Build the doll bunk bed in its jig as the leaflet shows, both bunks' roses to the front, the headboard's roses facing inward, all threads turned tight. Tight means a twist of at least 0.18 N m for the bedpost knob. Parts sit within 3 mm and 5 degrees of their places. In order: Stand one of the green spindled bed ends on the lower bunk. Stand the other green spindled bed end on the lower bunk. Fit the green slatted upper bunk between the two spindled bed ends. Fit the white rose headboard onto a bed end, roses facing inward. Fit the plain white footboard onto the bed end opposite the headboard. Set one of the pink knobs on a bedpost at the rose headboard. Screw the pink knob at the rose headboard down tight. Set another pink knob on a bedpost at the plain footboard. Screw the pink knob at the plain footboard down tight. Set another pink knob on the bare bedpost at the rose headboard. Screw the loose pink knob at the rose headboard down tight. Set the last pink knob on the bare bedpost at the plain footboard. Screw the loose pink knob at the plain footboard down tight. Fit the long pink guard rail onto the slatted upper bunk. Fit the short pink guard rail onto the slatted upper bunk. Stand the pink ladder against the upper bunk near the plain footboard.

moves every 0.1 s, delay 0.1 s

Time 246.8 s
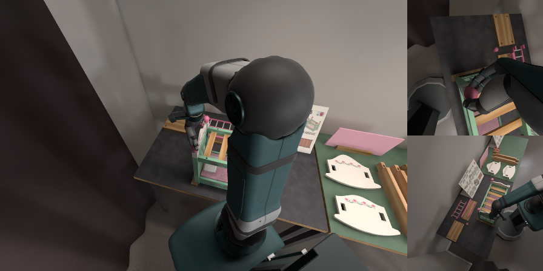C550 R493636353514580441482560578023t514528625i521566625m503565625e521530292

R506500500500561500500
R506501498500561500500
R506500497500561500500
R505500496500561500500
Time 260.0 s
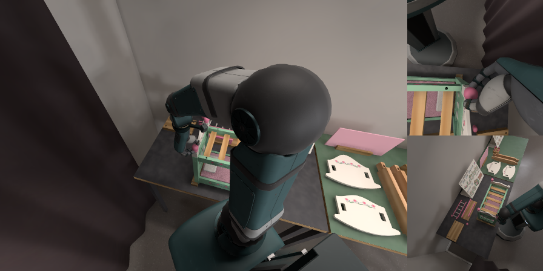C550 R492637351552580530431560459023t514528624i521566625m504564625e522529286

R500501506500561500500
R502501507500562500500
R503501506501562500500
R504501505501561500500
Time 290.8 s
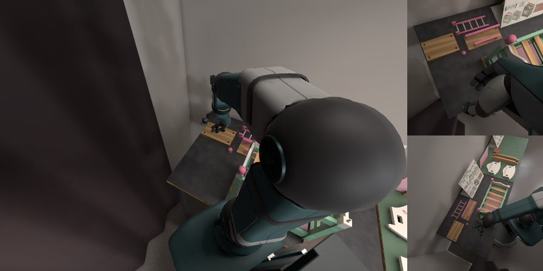C550 R507621368438576517578562509038t515520624i521573625m504573626e527529272

hold
hold
hold
hold
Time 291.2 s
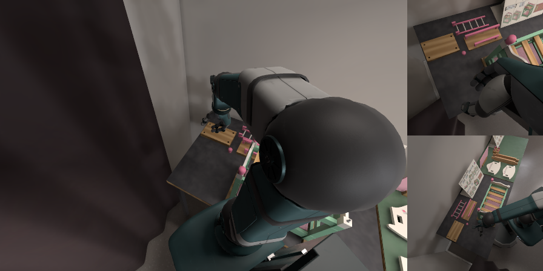C550 R507621368438577517578561509038t515520624i521573625m504573626e527529272

R501502501500499500500t500499500i500501500m500501500
R504512506502495499500t500498500i500502500m500502500
R509524513504490497500
R514537521506484495500
R518546526508480494500
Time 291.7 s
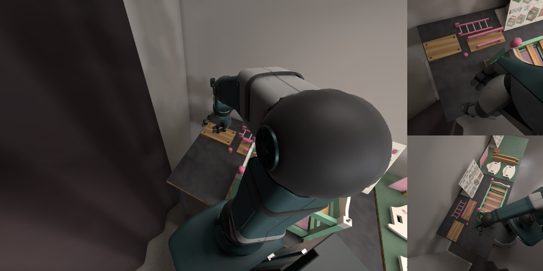C550 R508624369438577516578560514041t515519624i521575625m504575626e527528276

R520551527509478492500
R522552527509477491500
R523552527509477490500
R523552526509478489500
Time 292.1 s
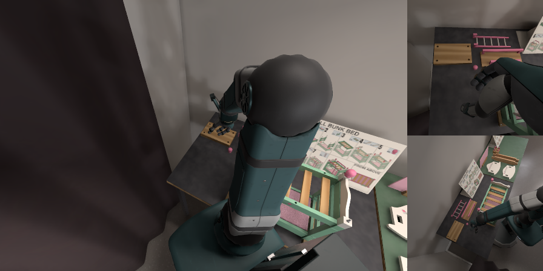C550 R516646381444582505574548546042t515519624i521575625m504575626e526531296

R524552526508478488500
R524552525508478488500
R525552525508479487500
R526552524508480486500
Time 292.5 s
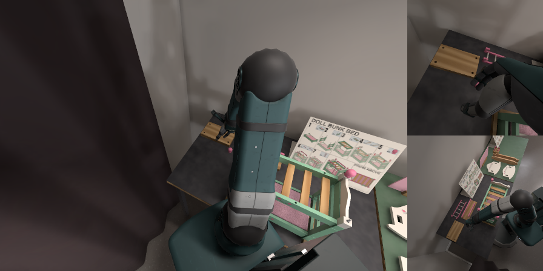C550 R526668391458590497561531573042t515519624i521575625m504575626e529540320

R527552522508481486500
R527551519508483486500
R526549514508487487500
R525545510508491489500
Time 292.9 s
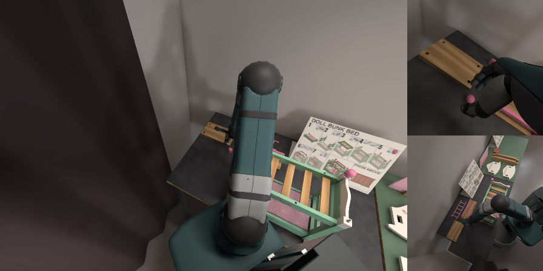C550 R537690400477597498543512590042t515519624i521575625m504575626e535555339

R518537505506495493500
R511527502504497496500
R505514501
R502505500
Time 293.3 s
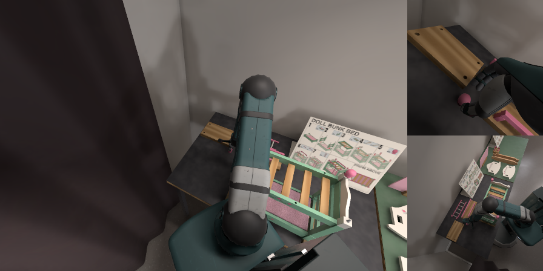C550 R544706403488599503535501594042t515519624i521575625m504575626e540569349

hold
hold
R501509501
R501518501500500500500
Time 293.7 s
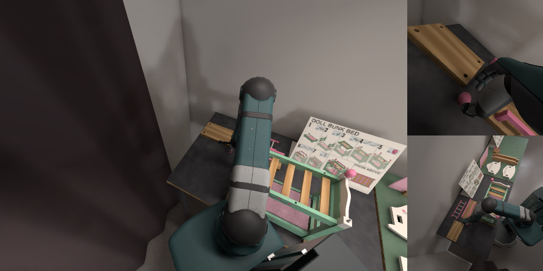C550 R545707403488599504534500594042t515519624i521575625m504575626e540570350

R501519500
R501514500
hold
R500502500
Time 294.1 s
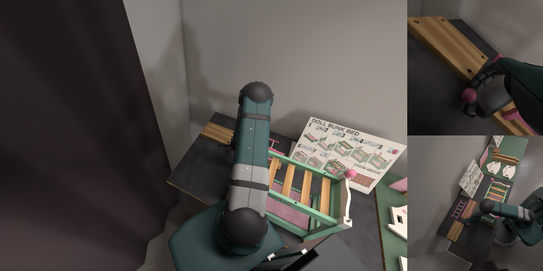C550 R545714403488599504535500594042t515519624i521575625m504575626e541576353

hold
hold
Rt500505500i500495500m500494500
hold
Rt500505500i500495500m500494500
